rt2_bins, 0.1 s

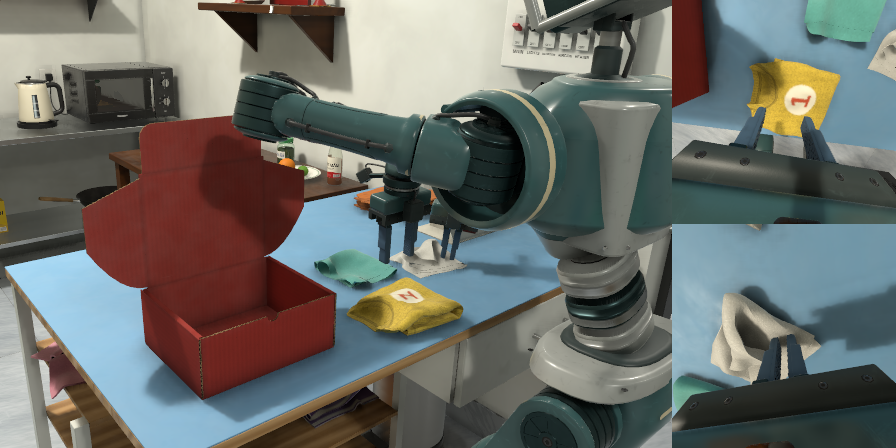R 443 -202 25, 7 5 -100, -82 -57 -9, 10. L 326 91 134, 4 -3 -100, -4 -100 3, 50. Base. Camera -428 869 570, 72 -60 -33, -63 -78 3

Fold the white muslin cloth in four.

0 128 128 125 128 128 128 232 128 128 128 128 128 128 139 128 128 128
